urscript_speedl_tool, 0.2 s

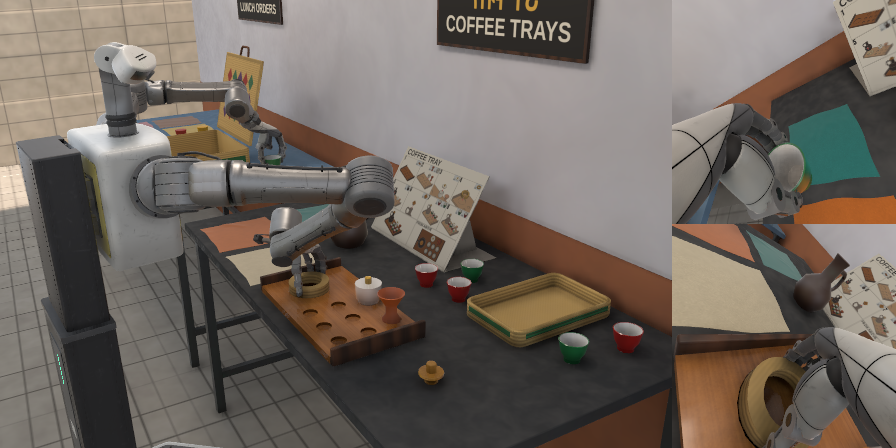R -113 786 1628, 5 100 -1, 36 -1 93, 104, tips 9 -11 132, 25 108 136, 6 110 136, -11 107 131. L -237 585 2147, 1 100 0, -70 1 -71, 49, tips 13 -17 134, 26 -82 135, 6 -83 135, -11 -47 60. Base. Camera 828, -1 36 93, 100 4 0

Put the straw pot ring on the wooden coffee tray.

speedl(in_tool([0.002, 0.003, 0.024, 0.00, 0.00, 0.00]), a=5) # right
rq_move(36) # right
set_thumb([0.000, 0.000, 0.000]) # right
set_index([0.000, 0.000, 0.000]) # right
set_middle([0.000, 0.000, 0.000]) # right
set_ring([0.000, 0.000, 0.000]) # right
speedl(in_tool([0.000, 0.000, 0.000, 0.00, 0.00, 0.00]), a=5) # left
rq_move(170) # left
set_thumb([0.000, 0.000, 0.000]) # left
set_index([0.000, 0.000, 0.000]) # left
set_middle([0.000, 0.000, 0.000]) # left
set_ring([0.000, 0.000, 0.000]) # left
set_base([0.000, 0.000, 0.00])
